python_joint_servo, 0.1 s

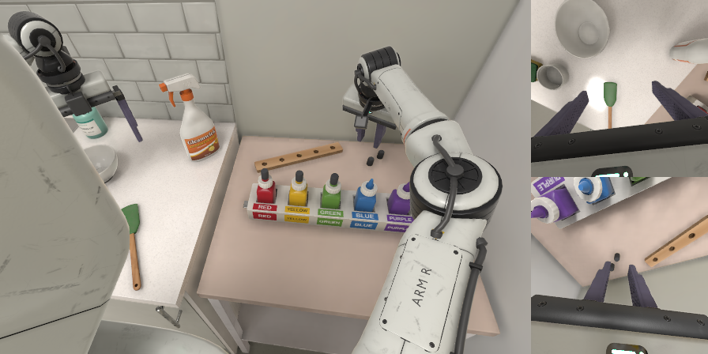R joints 104 28 -111 43 -85 75 45, 696 -371 1015, 29 -17 -94, 52 85 0, 35. L joints 110 38 -93 73 -78 104 -104, 537 261 1098, 0 0 -100, 64 -77 0, 128. Torso joints 370. Base. Camera 98 -192 1538, 64 12 -76, 12 -99 -6
right.servo_j([1.817, 0.496, -1.943, 0.752, -1.476, 1.314, 0.792])
right.gripper.move(0.035)
left.servo_j([1.922, 0.665, -1.619, 1.277, -1.355, 1.812, -1.810])
left.gripper.move(0.128)
torso.move(0.370)
base.move(0.000, 0.000, 0.000)

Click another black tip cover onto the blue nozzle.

right.servo_j([1.722, 0.436, -1.953, 0.595, -1.528, 1.165, 0.738])
